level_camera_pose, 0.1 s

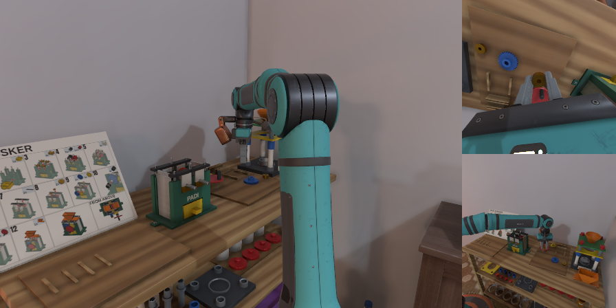R 50 326 1157, 0 100 0, -16 0 -99, 26. Base. Camera 464, 0 26 97, 100 0 0
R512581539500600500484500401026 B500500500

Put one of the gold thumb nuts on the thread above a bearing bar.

R500573532500600500500500400000
